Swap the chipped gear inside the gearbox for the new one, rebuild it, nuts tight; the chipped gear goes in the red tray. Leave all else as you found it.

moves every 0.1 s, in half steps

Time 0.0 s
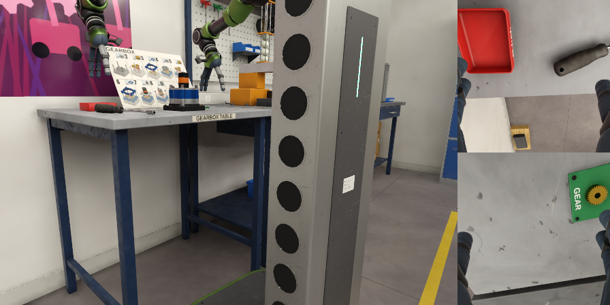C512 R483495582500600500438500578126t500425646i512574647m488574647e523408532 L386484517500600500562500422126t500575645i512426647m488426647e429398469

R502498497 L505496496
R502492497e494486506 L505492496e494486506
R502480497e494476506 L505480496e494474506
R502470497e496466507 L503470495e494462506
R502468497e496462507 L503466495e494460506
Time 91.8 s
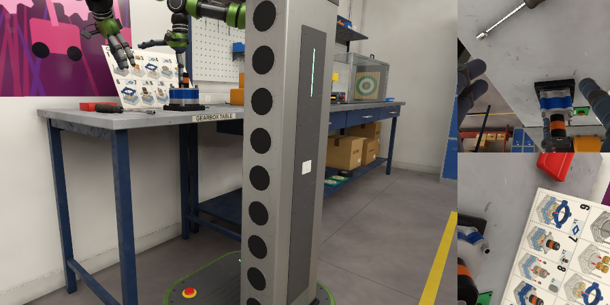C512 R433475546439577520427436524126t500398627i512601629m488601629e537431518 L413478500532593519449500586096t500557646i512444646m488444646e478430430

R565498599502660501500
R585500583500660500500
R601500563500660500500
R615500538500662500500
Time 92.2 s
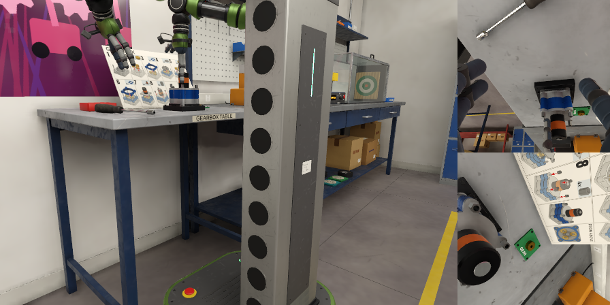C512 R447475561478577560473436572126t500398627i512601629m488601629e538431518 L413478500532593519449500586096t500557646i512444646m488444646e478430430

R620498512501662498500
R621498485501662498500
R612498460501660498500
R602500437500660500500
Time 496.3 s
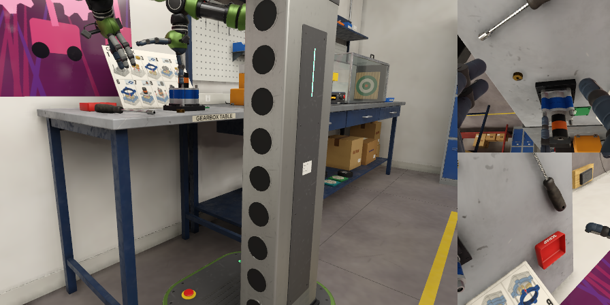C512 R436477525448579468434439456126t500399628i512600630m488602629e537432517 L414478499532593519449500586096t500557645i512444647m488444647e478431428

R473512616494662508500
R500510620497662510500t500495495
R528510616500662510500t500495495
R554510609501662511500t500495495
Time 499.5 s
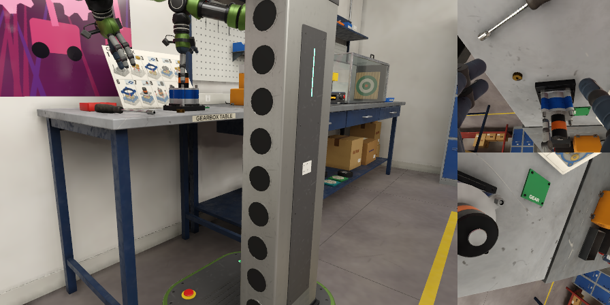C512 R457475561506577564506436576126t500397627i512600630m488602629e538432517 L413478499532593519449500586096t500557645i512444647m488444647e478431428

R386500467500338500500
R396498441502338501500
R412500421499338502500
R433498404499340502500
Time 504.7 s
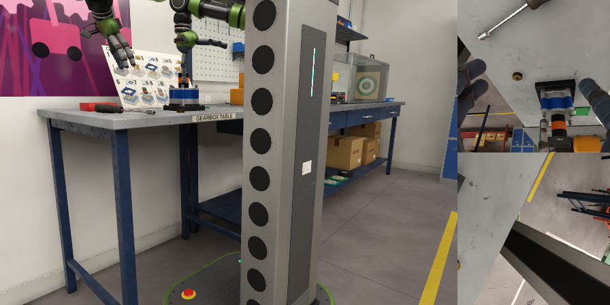C512 R479475537564577498577436497126t500398627i512600630m488602629e540432516 L413478499532593519449500586096t500557645i512444647m488444647e478431428

hold
R494498536500450497500
R483500570500400497500
R465500597498358499500
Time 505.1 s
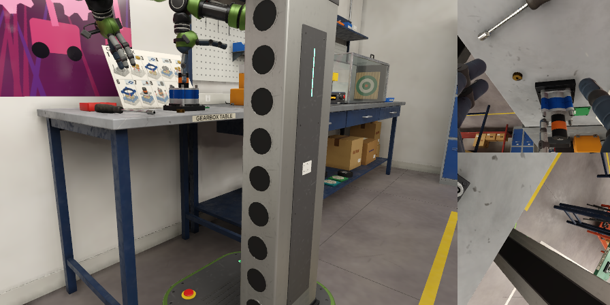C512 R478475542564576511575435513126t500398627i512600630m488602629e538432516 L413478499532593519449500586096t500557645i512444647m488444647e478431428

R447500596500346500500
R428500586499342502500
R410498566502340501500
R396500545500340503500
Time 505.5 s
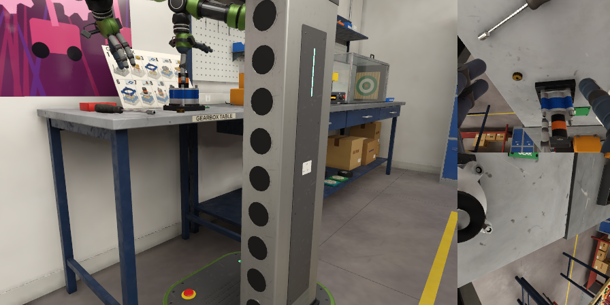C512 R467475558533577555538436566126t500398627i512600630m488602629e538432517 L413478499532593519449500586096t500557645i512444647m488444647e478431428

R387500518500338503500
R385502494499338502500
R389500466500338500500
R399500444500340500500
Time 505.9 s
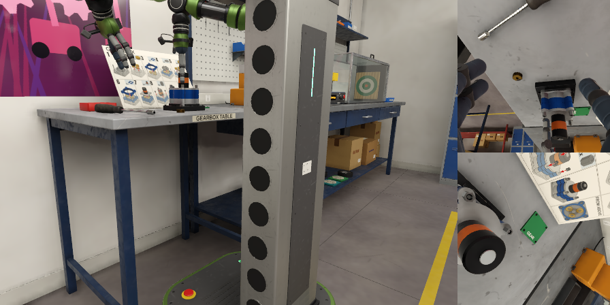C512 R447475559477577560472436572126t500398627i512600630m488602629e538432517 L413478499532593519449500586096t500557645i512444647m488444647e478431428

R414500422500340500500
R435498405499340502500
R457498393499340502500
R482498387499340502500
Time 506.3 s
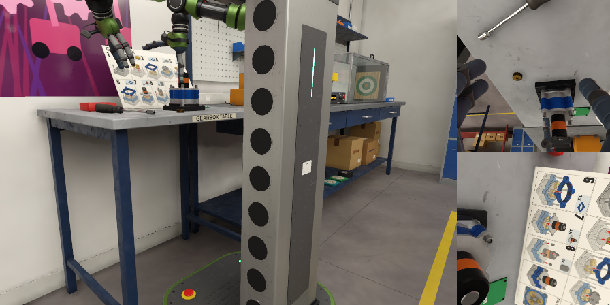C512 R433475545439577520427436523126t500398627i512600630m488602629e537432517 L413478499532593519449500586096t500557645i512444647m488444647e478431428

R507498384499340502500
R532500388500340500500
R559500396498338499500
R579500412498338499500
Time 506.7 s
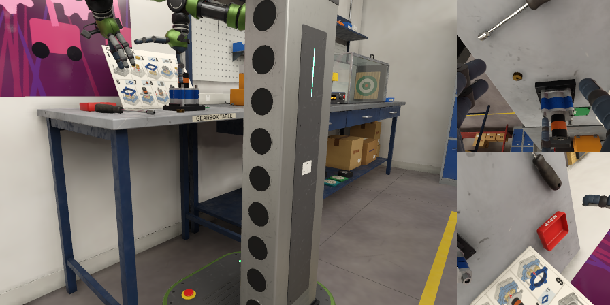C512 R436475525447577465436436457126t500398627i512600630m488602629e538432517 L413478499532593519449500586096t500557645i512444647m488444647e478431428

R597498431498338499500
R607498454497340500500
R617500477500340500500
R617500503500340500500
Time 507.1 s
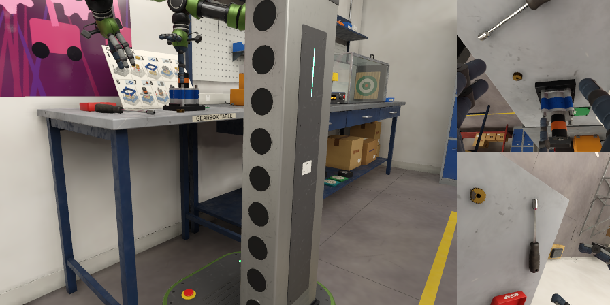C512 R453475515495577436494436424126t500398627i512600630m488602629e538432516 L413478499532593519449500586096t500557645i512444647m488444647e478431428

R615498529500340500500
R602496555498340499500
R585500570498348499500
R557516560500388500500
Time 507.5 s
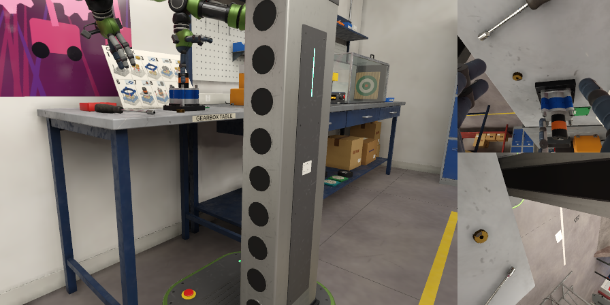C512 R472475522546576455555435447126t500398627i512600630m488602629e538432516 L413478499532593519449500586096t500557645i512444647m488444647e478431428

R527528531500446500500
R491526483501526498500
R458520447501592498500
R428518433498636496500
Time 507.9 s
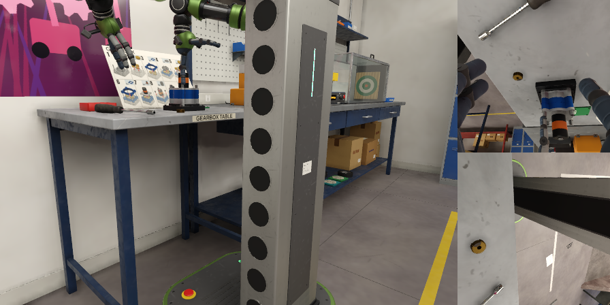C512 R473477523547579460560438450126t500399628i512600630m488602629e540432516 L414478499532593519449500586096t500557645i512444647m488444647e478431428

R408514443494654495500t500497497
R393514464491660495500
R386514487491662495500t500496497
R386514512490662497500
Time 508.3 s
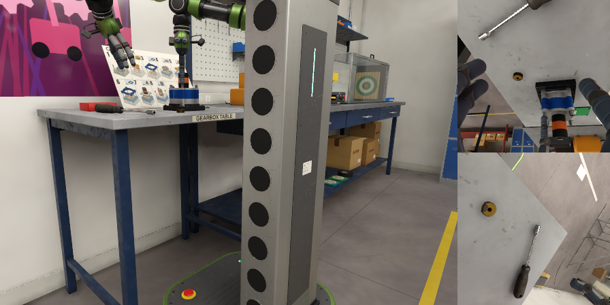C512 R455478515499579439502439421126t500399628i512600630m488602629e539432516 L413478499532593519449500586096t500557645i512444647m488444647e478431428

R392514537490662500500t500496496
R405512563489662501500t500497497
R424512583489662504500
R442510600491662505500
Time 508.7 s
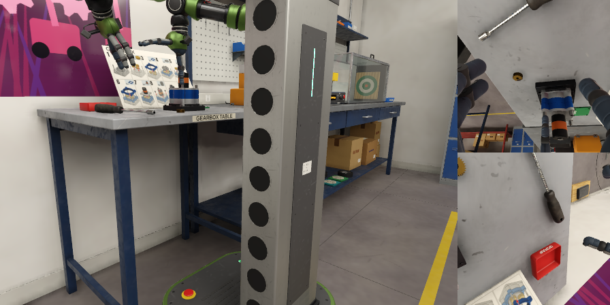C512 R437478524452579462440439449126t500396626i512600630m488602629e537432517 L413478499532593519449500586096t500557645i512444647m488444647e478431428

R465512612493664505500
R491510615495664506500t500499499
R517506615498664506500
R542506609501662506500t500501500
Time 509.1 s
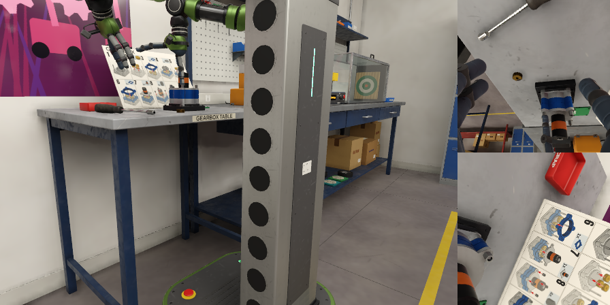C512 R433478543439578514423438516126t500395625i512600630m488602629e536432517 L413478499532593519449500586096t500557645i512444647m488444647e478431428

R566508598501662506500
R585506582503664505500
R600506563505664507500t500499499
R610506541506664505500t500498498
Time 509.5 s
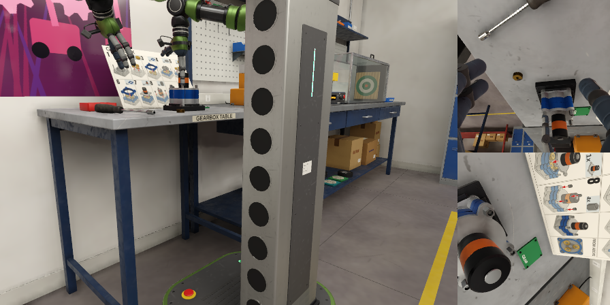C512 R445479558473579555464438570126t500398628i512600630m488602629e537432517 L414478499532593519449500586096t500557645i512444647m488444647e478431428

R617506516508664503500
R618506489509664502500t500498498
R610504464508664499500
R601506439508664499500
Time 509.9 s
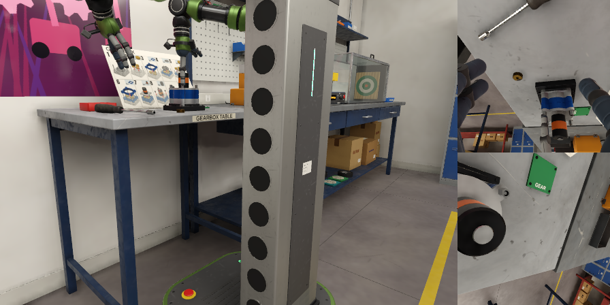C512 R465478558527578556531438572126t500397627i512600630m488602629e538432517 L413478499532593519449500586096t500557645i512444647m488444647e478431428

R586506420507664498500
R567506402505664497500
R543502397505656494500
R521490418505616494500
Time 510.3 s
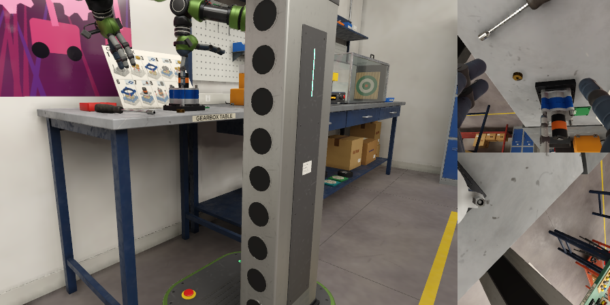C512 R477478544560578515576438521126t500397627i512600630m488602629e539432516 L414478499532593519449500586096t500557645i512444647m488444647e478431428

R510476452
R505476481
R505482494501510496500t500499499
Rt500499499
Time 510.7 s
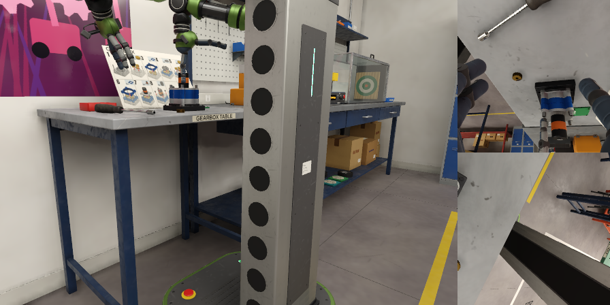C512 R478475537564577498577436498126t500397627i512600630m488602629e539433516 L413478499532593519449500586096t500557645i512444647m488444647e478431428

hold
hold
hold
R497498533500452500500
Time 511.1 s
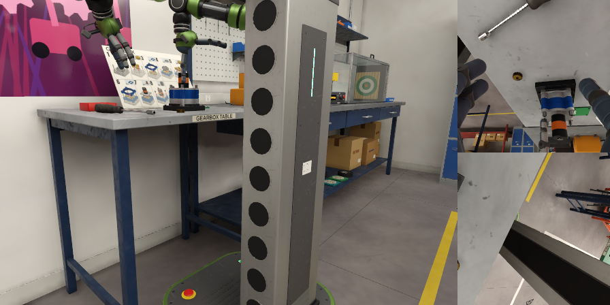C512 R478475537564576497576435497126t500397627i512600630m488602629e538432516 L413478499532593519449500586096t500557645i512444647m488444647e478431428

R489498565500404500500
R472494590500362500500
R455494589500350500500t500499500
R440492580502346501500
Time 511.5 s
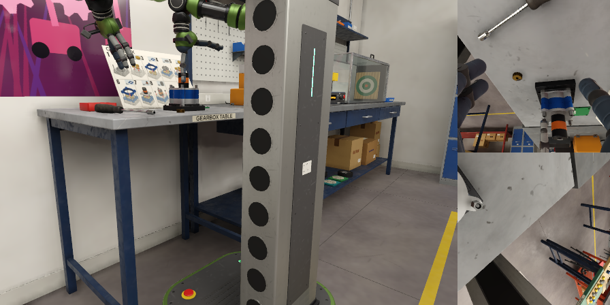C512 R474474550554576535564435542126t500397626i512600630m488602629e538432516 L413478499532593519449500586096t500557645i512444647m488444647e478431428

R429492564502346501500
R420492547500344500500t500501500
R418492527500344500500
R420494508500344500500
